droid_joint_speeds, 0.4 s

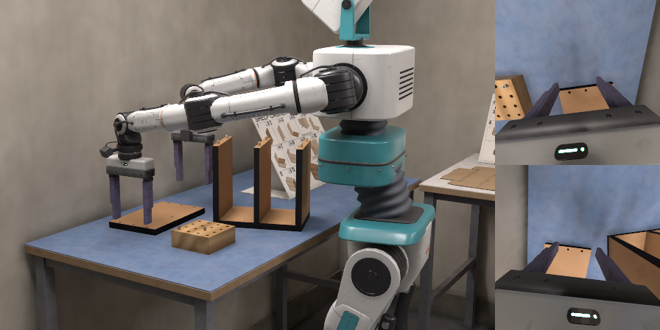R joints 89 9 -104 52 98 -79 -42, 587 -86 99, -1 0 -100, -99 10 1, 94. L joints 79 18 -90 42 85 -80 -71, 623 212 51, 0 0 -100, 100 -9 0, 94. Torso joints 379. Base. Camera -437 1856 605, 39 -90 -21, -92 -40 0

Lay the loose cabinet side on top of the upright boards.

[-0.22, -0.12, 0.00, -0.30, -0.08, 0.13, -0.17, 0.27, 0.00, 0.00, 0.00, 0.00, 0.00, 0.00, 0.00, 0.26, 0.000, 0.000, 0.000, 0.000]
